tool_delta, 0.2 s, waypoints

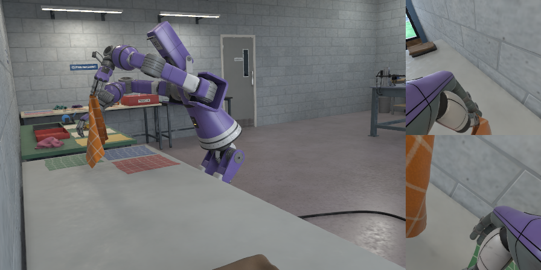R -613 285 1716, -4 99 -10, -81 -9 -58, 51, tips 15 14 125, 21 80 125, 4 80 125, -13 80 121. L -522 64 1581, -45 89 3, -18 -12 98, 0, tips 14 -44 123, 21 -51 126, 3 -46 125, -13 -47 122. Base. Camera 1257, -1 18 98, 100 5 0

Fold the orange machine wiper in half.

R500500500500500500501t500501500i500500500m500499500r500500500 L500500500t506469483i498523489m502510494 B500500500
